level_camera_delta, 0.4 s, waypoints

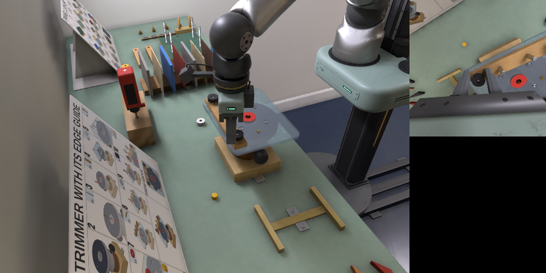R 36 468 546, 0 100 0, 6 0 100, 31. Base. Camera 641, -3 66 75, 100 5 0

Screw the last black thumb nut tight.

R528501501500500500500
